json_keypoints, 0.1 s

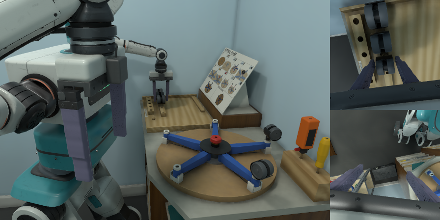R 300 -330 1122, 0 0 -100, 0 100 0, 128. L 165 651 847, 0 0 -100, 94 34 0, 60. Base. Camera 481 -667 1350, -20 90 -39, 98 22 0
{"right": {"points": [299.9, -330.3, 1242.1, 299.9, -404.2, 1122.0, 300.0, -256.2, 1122.1]}, "left": {"points": [165.4, 650.8, 967.4, 202.5, 664.6, 847.3, 127.1, 637.7, 847.6]}, "base": [0.0, 0.0, 0.000]}

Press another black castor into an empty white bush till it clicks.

{"left": {"points": [165.3, 650.8, 964.4, 202.6, 664.8, 844.3, 127.2, 637.8, 844.5]}, "base": [-0.1, -0.1, 0.000]}
